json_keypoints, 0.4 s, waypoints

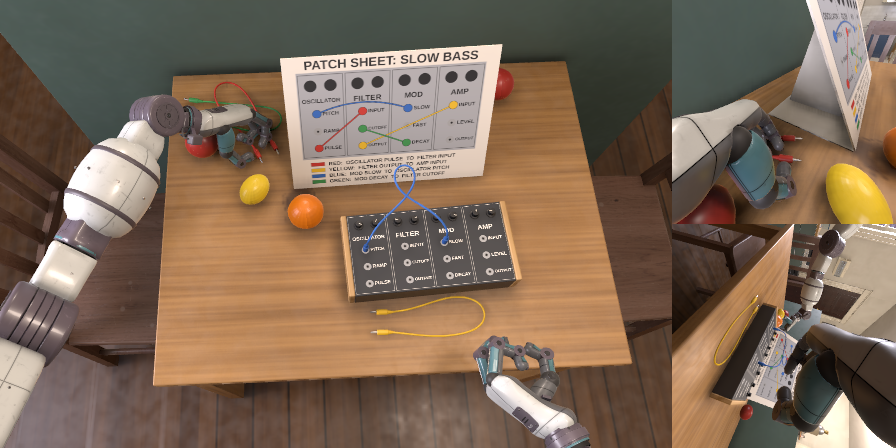R 805 -385 170, 93 16 -34, -17 98 0, 12, tips 24 36 134, 26 81 136, 9 54 92. L 1007 247 -1, -11 -49 -86, -98 21 0, 11, tips 25 -36 133, 26 -80 135, 9 -55 93. Base. Camera 535 -169 1154, 32 15 -94, 42 -91 0
{"right": {"points": [693.5, -405.1, 210.8, 807.4, -401.0, 170.1, 801.9, -369.8, 170.1], "thumb": [23.7, 35.6, 133.5], "index": [26.0, 81.1, 135.6], "middle": [8.9, 54.2, 92.3]}, "left": {"points": [1020.3, 306.0, 102.5, 991.8, 250.4, -1.1, 1022.1, 243.7, -1.2], "thumb": [24.7, -36.0, 132.5], "index": [26.2, -80.0, 135.0], "middle": [8.6, -54.7, 93.1]}, "base": [0.0, 0.0, 0.000]}

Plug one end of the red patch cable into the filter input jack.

{"right": {"points": [694.3, -405.0, 210.3, 808.1, -400.7, 169.5, 802.6, -369.8, 169.5], "thumb": [23.9, 36.0, 133.8], "index": [26.1, 80.7, 135.6], "middle": [8.9, 54.6, 91.8]}, "left": {"points": [1020.0, 306.3, 98.7, 994.1, 250.0, -4.9, 1018.9, 244.6, -5.0], "thumb": [23.7, -40.2, 133.6], "index": [26.0, -77.3, 135.4], "middle": [7.8, -54.7, 92.7]}, "base": [0.0, 0.1, 0.000]}
